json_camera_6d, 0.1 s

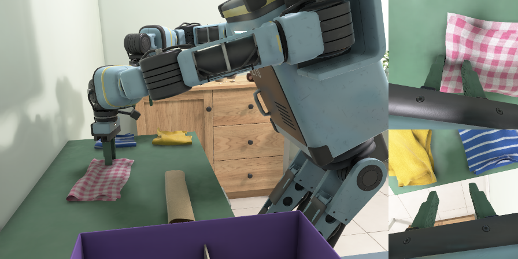R -188 -96 1213, 4 96 28, -99 7 -11, 50. L -252 90 1008, 3 97 24, -5 24 -97, 28. Base. Camera 1153, -4 -96 -28
{"right": {"position": [-0.188, -0.096, 1.213], "rotation": [0.123, 0.272, -0.954, -0.992, 0.071, -0.107], "gripper": 0.050}, "left": {"position": [-0.252, 0.090, 1.008], "rotation": [0.998, -0.020, -0.059, -0.053, 0.239, -0.970], "gripper": 0.028}, "base": [0.000, 0.000, 0.000]}

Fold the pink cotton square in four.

{"right": {"position": [-0.188, -0.096, 1.213], "rotation": [0.123, 0.273, -0.954, -0.992, 0.071, -0.107], "gripper": 0.050}, "left": {"position": [-0.252, 0.093, 1.003], "rotation": [0.998, -0.023, -0.060, -0.054, 0.222, -0.974], "gripper": 0.022}, "base": [0.000, 0.000, 0.000]}
